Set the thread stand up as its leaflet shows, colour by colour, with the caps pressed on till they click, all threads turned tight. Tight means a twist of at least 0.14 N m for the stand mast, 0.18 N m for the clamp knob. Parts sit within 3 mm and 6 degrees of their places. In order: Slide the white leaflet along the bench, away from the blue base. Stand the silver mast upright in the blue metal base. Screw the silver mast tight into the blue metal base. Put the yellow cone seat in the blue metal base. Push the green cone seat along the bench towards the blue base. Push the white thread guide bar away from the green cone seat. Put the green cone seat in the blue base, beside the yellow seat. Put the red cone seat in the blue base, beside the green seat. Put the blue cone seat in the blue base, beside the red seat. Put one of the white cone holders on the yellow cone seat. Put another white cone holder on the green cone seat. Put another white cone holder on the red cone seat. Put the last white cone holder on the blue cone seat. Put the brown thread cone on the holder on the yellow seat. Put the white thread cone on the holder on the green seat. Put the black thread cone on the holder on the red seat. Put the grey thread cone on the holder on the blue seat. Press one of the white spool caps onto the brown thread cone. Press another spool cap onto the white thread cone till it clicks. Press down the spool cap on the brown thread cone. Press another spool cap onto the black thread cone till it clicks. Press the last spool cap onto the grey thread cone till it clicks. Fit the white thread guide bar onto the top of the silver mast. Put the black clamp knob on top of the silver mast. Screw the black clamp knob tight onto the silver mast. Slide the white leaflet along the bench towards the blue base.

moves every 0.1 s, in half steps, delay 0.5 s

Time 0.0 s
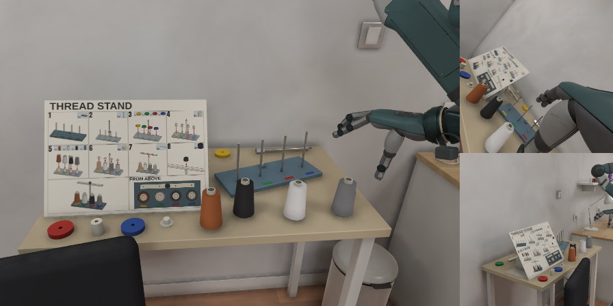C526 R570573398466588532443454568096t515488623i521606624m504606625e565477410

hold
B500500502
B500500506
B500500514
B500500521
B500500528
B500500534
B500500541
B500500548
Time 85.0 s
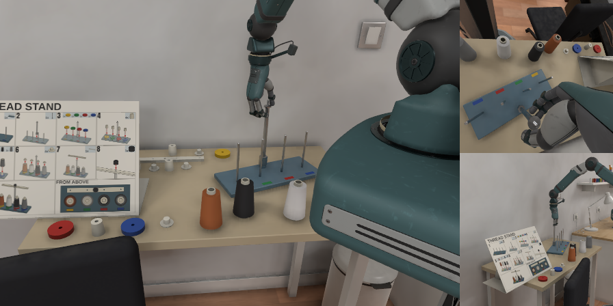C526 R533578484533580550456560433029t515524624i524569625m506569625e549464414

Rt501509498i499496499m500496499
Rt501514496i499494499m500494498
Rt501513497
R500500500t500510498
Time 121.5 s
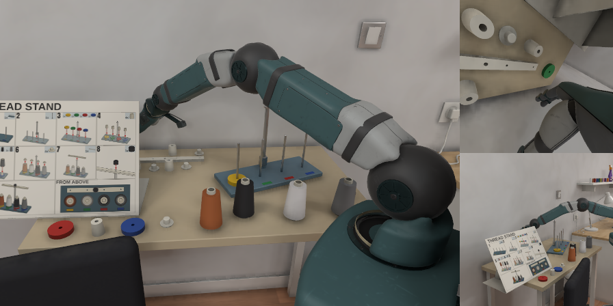C526 R435604510494537593416549475096t515488623i524606624m506606626e516534411

Rt546536498i501520490m500515497
Rt558566481i502529482m499527492
Rt539586461i503530476m499535484
Rt500581454m498527484
Rt481552469m499517488
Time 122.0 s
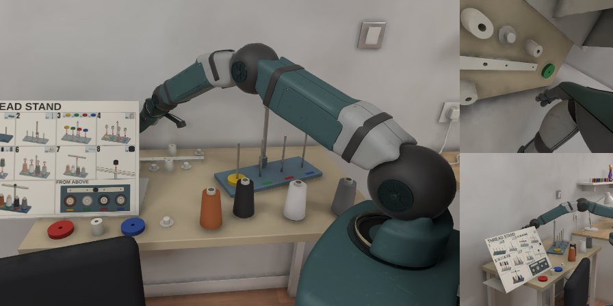C526 R434604510494537593416549475096t519490624i524607624m506607626e516535411

Ri500504496m499510491
Rt492508494i500502498
R498502499t494505497
R486506498
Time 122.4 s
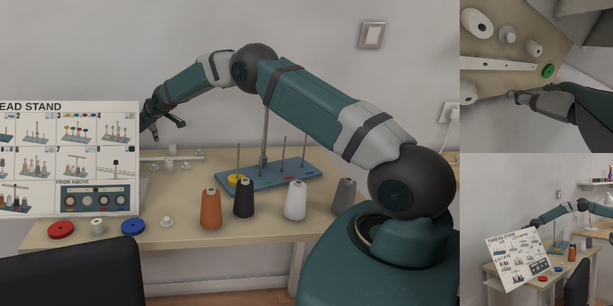C526 R434604510494537593416549475049t578577590i527640601m505643611e516535411

R471514498499498502500t496502500
R461520499497500503500
R457526498494500505500
R457530496494502507500t501500500
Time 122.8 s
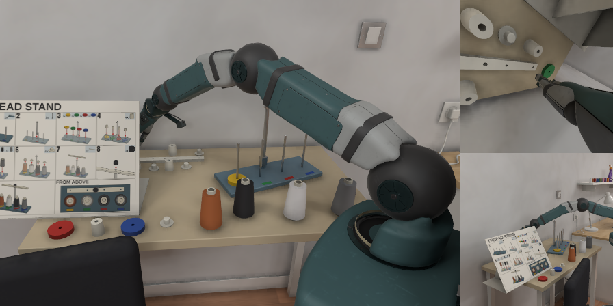C526 R434604510494537593416549475031t559602575i527643597m504653603e516535411

R462534493493504508500t501500500
R468532495493504508500
R476524495494504507500t501500500
R487514496
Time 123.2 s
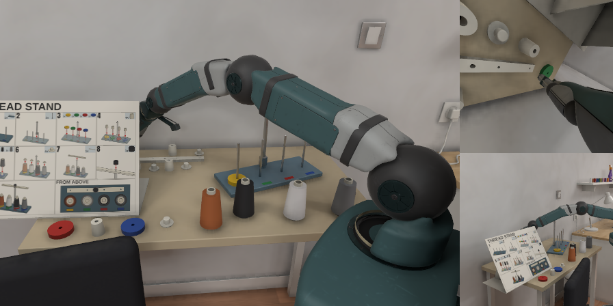C526 R427608510493539592416546474030t556604574i527644597m504653602e513544411

hold
hold
Rt498501500
hold
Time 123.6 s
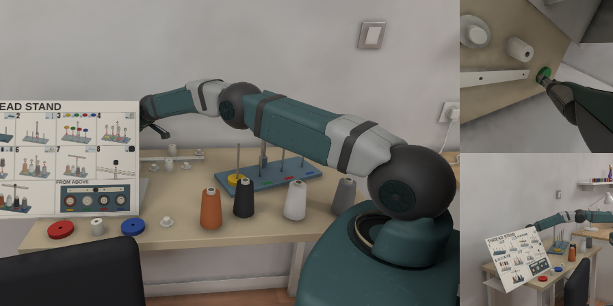C526 R421615509493543590412541474030t557604574i527644597m504653602e510557411

hold
R498502501502498499500t501500500
R496506501507494498500
R496510501509494497500
R496508501509494497500t499500500
R496514501
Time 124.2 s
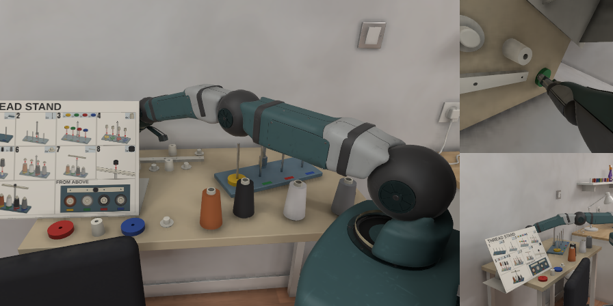C526 R420615509493543590412540474030t556604574i527644597m504653602e510558411

R498516501502498499500
R506510502503498497500
R514502502504498495500t497501500
R520496504504496493500t499500500
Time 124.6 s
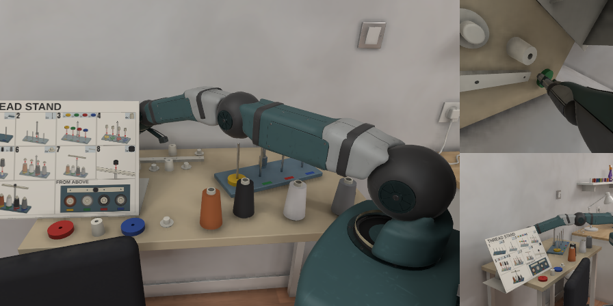C526 R419617509490539592414543473030t558603574i527644597m504653602e509559411

R521494506507494490500t501500500
R521492506510492488500t501500500i504499501
R523492507510492488500
R529496507507496490500i504499501
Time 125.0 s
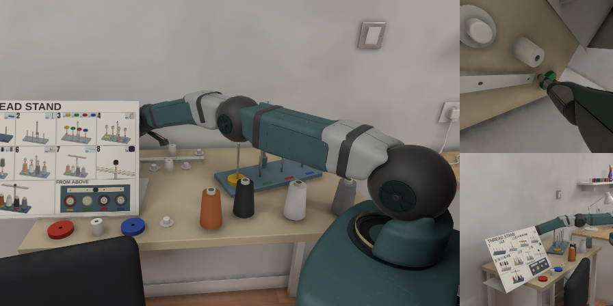C526 R420618509489537592415545472030t556604574i525644596m504653602e509559411

R538498507i505500500
R542502506501502496500
R542502506501504498500i506500500
R541504508
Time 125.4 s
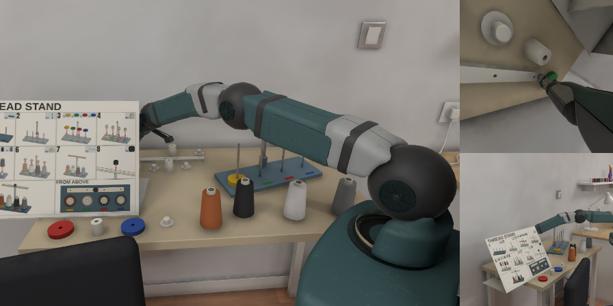C526 R423616510487532594420552471029t556604574i525643597m504653602e511552411

R541504508501504498500
R539504507i506499500
R531504507499502496500
R521504506
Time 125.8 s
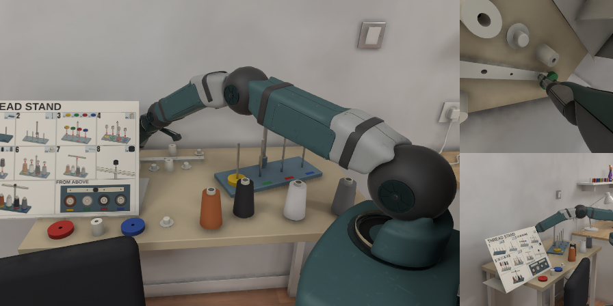C526 R430615510488531594420554472029t556604574i525644597m504653602e513544412

R511504505501500498500
hold
Ri499501500
Ri496501500
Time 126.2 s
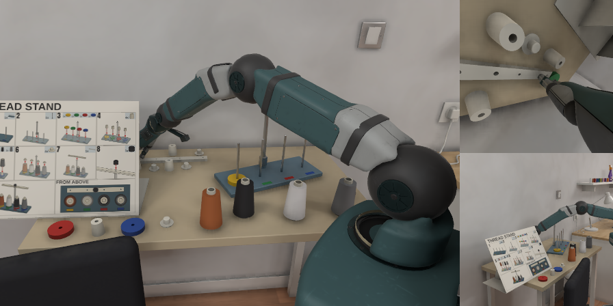C526 R437615511491531595420554474029t556604574i526642597m504653602e515539412

hold
R501498502
R498488501
R494476500501498498500
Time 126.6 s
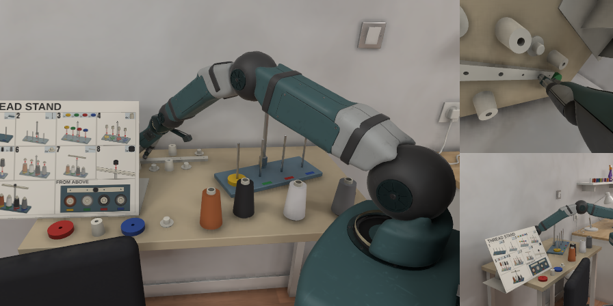C526 R438616511491531595420555474029t556604574i531643597m504653602e516539412

R480476498499496496500
R467486499500494494500
R461494499500492492500
R461498499502492492500
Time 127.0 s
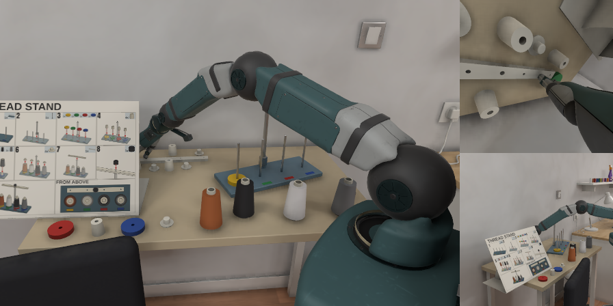C526 R438615511491531595420555474029t556604574i527643597m504653602e516538412

R467502499502494494500
R477514500501496496500
R487520500501498498500
R496520499
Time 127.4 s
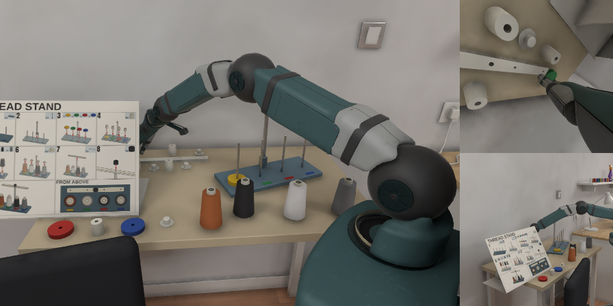C526 R432612511488532594424558471029t556604574i527643597m504653602e514541412

R504510495
R511506491
R519504491i502501499
R525502493
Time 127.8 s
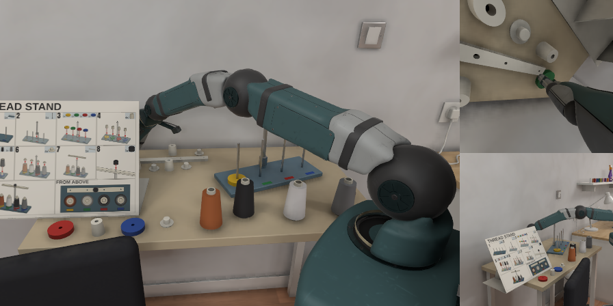C526 R427614511486532594427561469029t556604574i527643597m504653602e512549412

R530502496501502498500i504501499
R531502501i504501498
R532502503501502498500i505501498
R532502505501502498500
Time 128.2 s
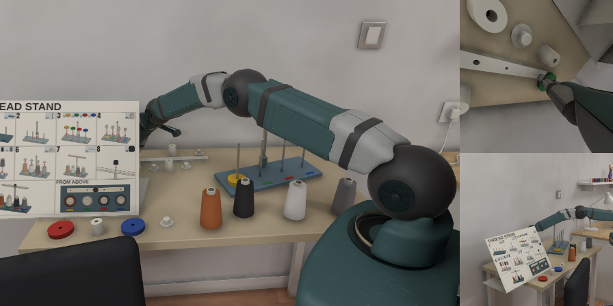C526 R429615510486531594426560469029t556604574i524643598m504653602e512546412

R529502507499502498500i505500499
R526504505499502498500i505500500
R517504505i506499501
Ri506500500
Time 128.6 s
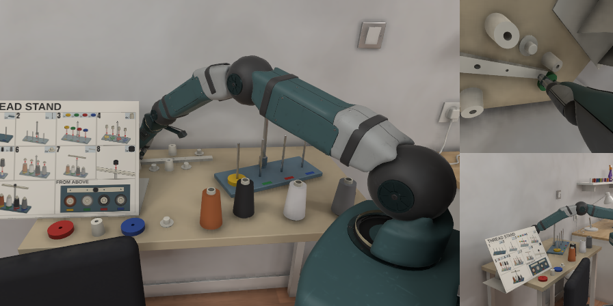C526 R434615509487531594426560470030t556604574i525644596m504653602e514539411

Ri506499501
hold
hold
R508504515502500499500
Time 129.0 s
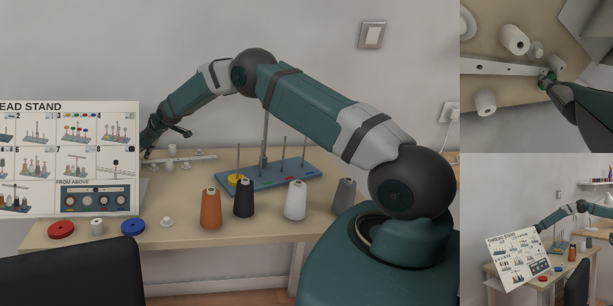C526 R438615509489532594425560471030t556604574i525644596m504653602e516536412

R510504524502502499500
R516506530
R522506532501504498500i505499501
R531504528
R537504521501504496500
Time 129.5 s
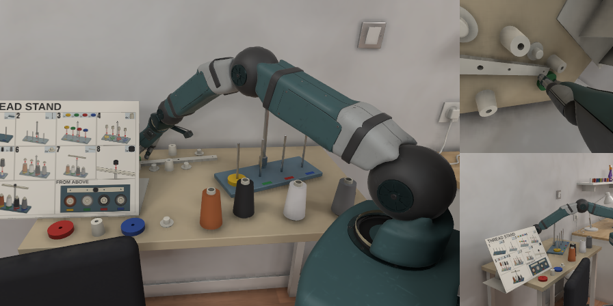C526 R438615509489532594425560471029t556604574i527644596m504653602e516537412

R542504514
R541504510501504498500i505499501
R541506510
R541504510501504498500
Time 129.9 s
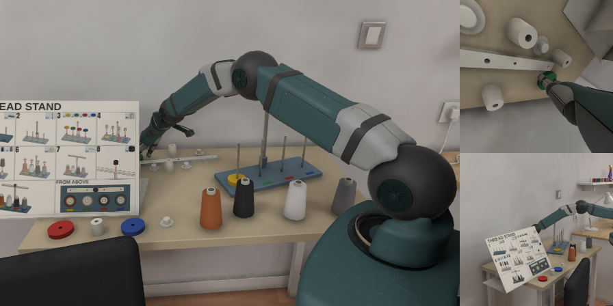C526 R441615513492532594424559473030t556604574i527644596m504653602e517538413

R539504509
R533502510501502496500i504500500
R523494507
R512482508
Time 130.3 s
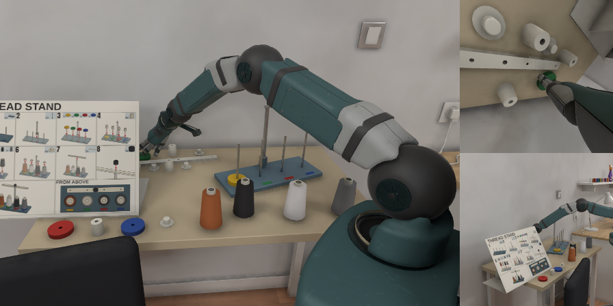C526 R448615514494532595423559475029t556604574i527643597m504653602e519535414

R508472507
R505466506i499500499
R503468503i496501499
R502474501i496501499
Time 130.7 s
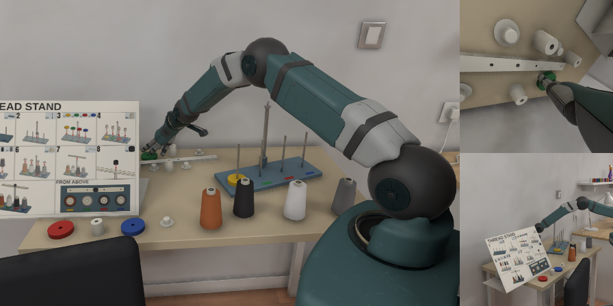C526 R453614515496532595423560477029t556604574i528643597m504653602e521532414

hold
R500494500
hold
hold
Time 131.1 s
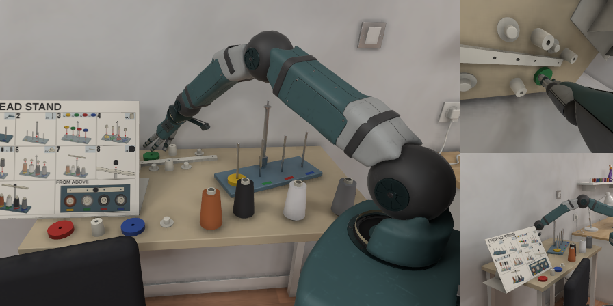C526 R454608516496532595424561477029t556604574i529643597m504653602e523528413

R508500488492508506500
R514502475482516511500
R521502463472526519500
R523502459462536524500
R523500457457544527500
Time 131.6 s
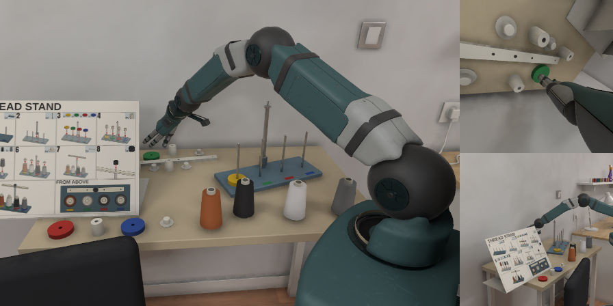C526 R454607516496532595424561477030t556604574i527644596m504653602e523527413

R522500461455548526500
R523500465455552526500
R522502469455554524500
R520502468458554523500
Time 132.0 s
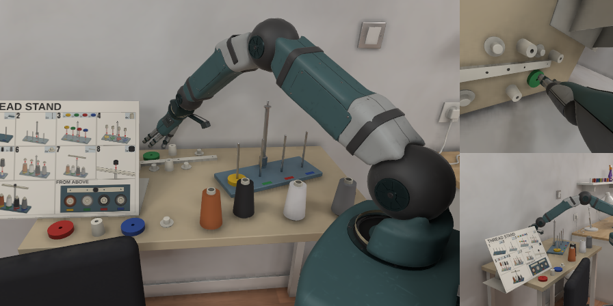C526 R458608509507549587414547481030t556604574i527644596m504653602e525522410

R519502470460556522500
R521502471460558522500
R521502473461560520500
R521504471463560518500
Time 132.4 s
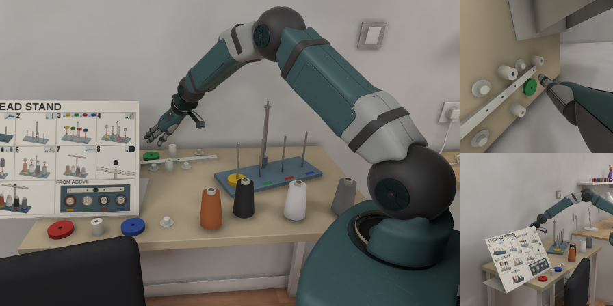C526 R463609500523575562404527503030t556604574i527644596m504653602e526517409

R521504471466560517500
R524504469466562515500
R526506468467562513500
R527508464467562511500
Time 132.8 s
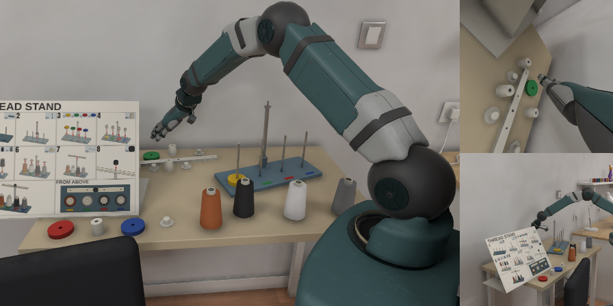C526 R467610493528592527408518535030t556604574i527644596m504653602e528516409

R528510460470562510500
R528516460474556509500
R527522464481546507500
R521526473487530502500
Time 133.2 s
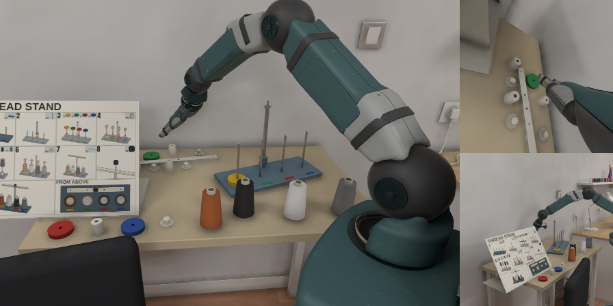C526 R472611485522597493429521567030t556604574i527644596m504653602e530514408

R513528483491516502500
R506520493
R502508499500502500500
R500500500
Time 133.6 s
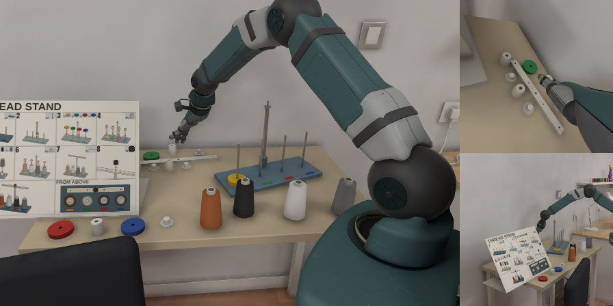C526 R477614476508595470458531585030t556604574i527644596m504653602e532510407

hold
hold
R500510500
R500520500500500500500
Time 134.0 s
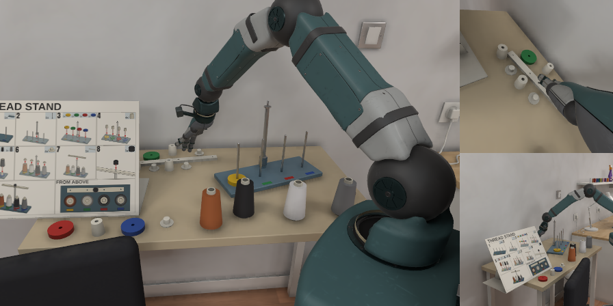C526 R479618474505594466464533587030t556604574i527644596m504653602e532511407

R498526499
R498524499
R500524500
R502522501
R508514502500502500500
R518506503500504500500m500500499
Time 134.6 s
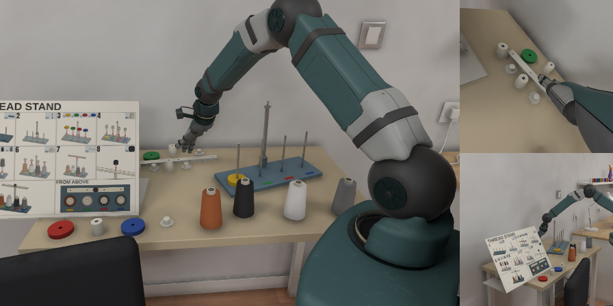C526 R479621474505594466464534587030t556604574i527644596m504653602e532512408

R529504507498506499500
R538502507498506499500m499498502
R541502508498508499500m499499502
R543502511498508499500
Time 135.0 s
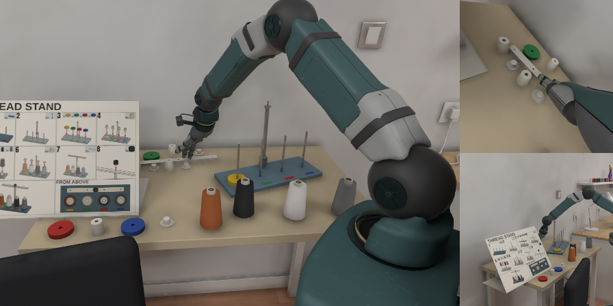C526 R479625474505594466464533587030t556604574i527644596m504654601e531514409

R543502511498508499500m499497503
R543500511498508499500m498497503
R543502509498508499500m498497504
R541502510498508499500m498497504
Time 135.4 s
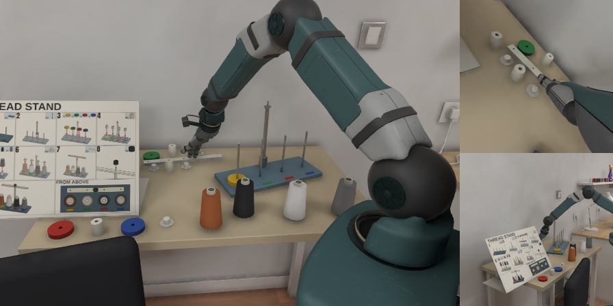C526 R485625475503594467467533589030t556604574i527644596m505655600e534512410

R535502508498508499500
R527500506496506499500m498496504
R516492503m498497503
R506480500m498497503
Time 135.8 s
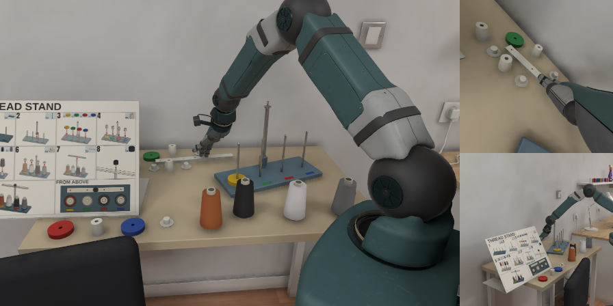C526 R493625477501594467472532590030t556604574i527644596m505654601e538510411

R500470500
R498466499m501501499
R500470500m501502498
R500476500500500500500
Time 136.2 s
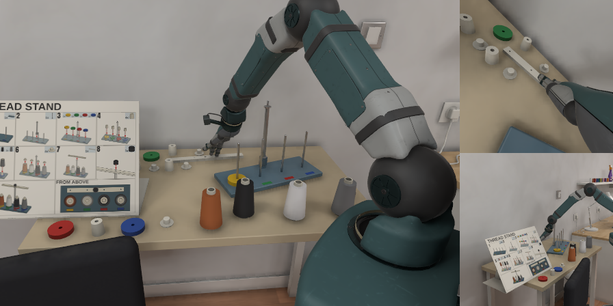C526 R500625479500594466476533592030t556604574i527644596m505653602e541509411

R500486500
hold
hold
hold
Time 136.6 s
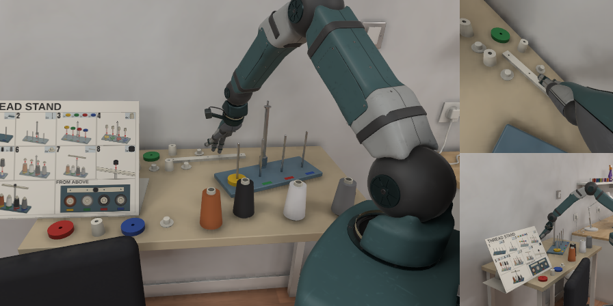C526 R500619479500594466477534591029t556604574i527644596m503652604e542506409

Rt503498501i500498502
Rt518481512i499490511m501494506
Rt521452530i498479519m502480515
Rt500424544i498471522m502464520
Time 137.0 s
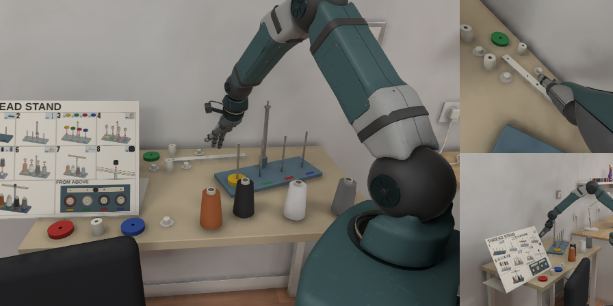C526 R500617479500594465477534591029t556604574i527644596m504653603e542505408

Rt457410539i498472517m502463515
Rt445428522m501476508
Rt458457505m500488503
Rt482480497m500495501
Rt489492498
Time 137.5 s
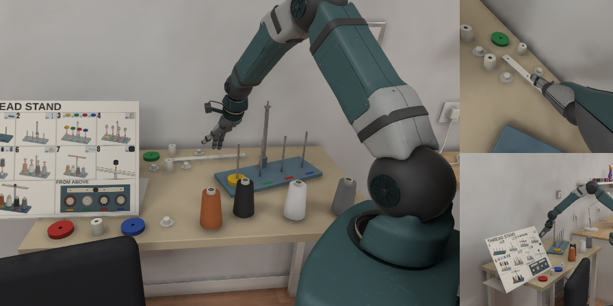C526 R500617479500594465477534591044t576575594i525629611m505639614e542506408

hold
R490498505502498501500t495509501i500491502m500488500
R472498510502492501500
R446498520506486500500t499508501i500492501m500496500
